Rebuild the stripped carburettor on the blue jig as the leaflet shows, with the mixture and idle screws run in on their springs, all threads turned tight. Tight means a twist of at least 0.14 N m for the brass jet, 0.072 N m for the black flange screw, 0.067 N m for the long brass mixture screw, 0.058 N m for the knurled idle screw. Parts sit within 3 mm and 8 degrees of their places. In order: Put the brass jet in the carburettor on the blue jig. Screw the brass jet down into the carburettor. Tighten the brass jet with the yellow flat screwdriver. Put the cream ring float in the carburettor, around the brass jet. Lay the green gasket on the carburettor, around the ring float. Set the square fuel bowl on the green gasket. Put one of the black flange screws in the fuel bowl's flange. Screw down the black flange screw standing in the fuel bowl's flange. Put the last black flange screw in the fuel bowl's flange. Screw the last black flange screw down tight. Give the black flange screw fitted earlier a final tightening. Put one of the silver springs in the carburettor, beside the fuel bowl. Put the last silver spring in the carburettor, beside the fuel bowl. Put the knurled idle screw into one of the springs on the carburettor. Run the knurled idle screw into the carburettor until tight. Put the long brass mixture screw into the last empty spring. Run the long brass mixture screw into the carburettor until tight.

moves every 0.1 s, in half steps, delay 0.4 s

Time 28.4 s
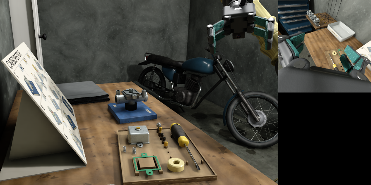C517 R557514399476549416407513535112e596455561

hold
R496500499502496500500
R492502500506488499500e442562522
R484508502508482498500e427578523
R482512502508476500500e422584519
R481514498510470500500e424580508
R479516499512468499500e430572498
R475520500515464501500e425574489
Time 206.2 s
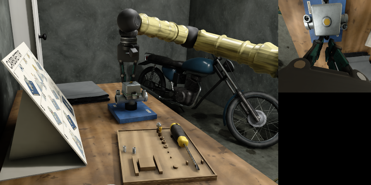C517 R488560485500600500400500496018e564522577

R514498507500570500500e511498510
R518498508500598500500e515492513
R522498505500602500500e515492513
R513498501500558500510
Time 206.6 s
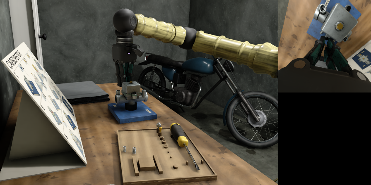C517 R485560484500600500420500439009e561523575

R498498499500478500504
R485498497502420500500
R482500494502402500500
R483500490502402500488e485508487
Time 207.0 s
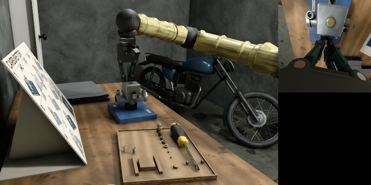C517 R488560485500600500400500492008e564522577

R495500495500466500500e493510496
R509500504500548500500
R518500508498592500500
R522500505500600500500
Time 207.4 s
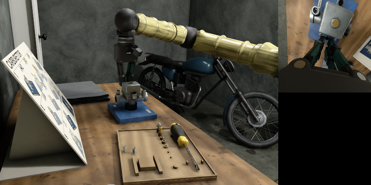C517 R486560485500600500408500461012e562522576

R519498502500582500510e511500510
R504498499500510500504
R489500498500440498500
R482500494502406500500
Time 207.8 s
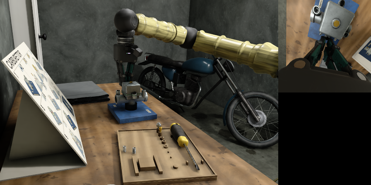C517 R486560485500600500406500466008e563522576

R483500490502398500500e485506487
R490498492502436500488e490506492
R502500500500518500500e503502503
R514498507500580500500
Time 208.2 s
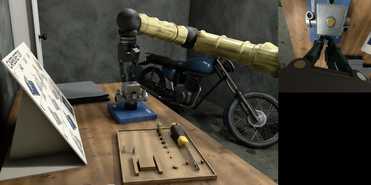C517 R487560485500600500403500477012e563522577

R520498507500600500500
R522498505500598500504e515494513
R511498502500540500500
R494498499500462500500
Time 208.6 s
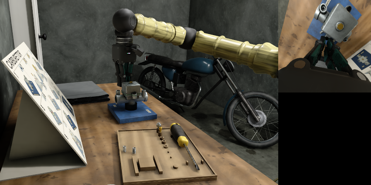C517 R485560484500600500417500444008e562523575

R482500494502414500500
R481500490502400500500e485512489
R486500491500412500488
R498500499500482500500
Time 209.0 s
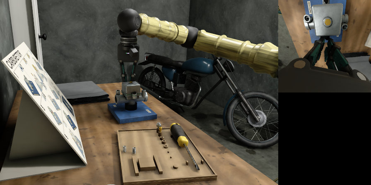C517 R489560485499600500400499497012e564522577

R512500505500558500500
R520500506500596500500
R521500503500602500500e513496511
R516498500500570498504
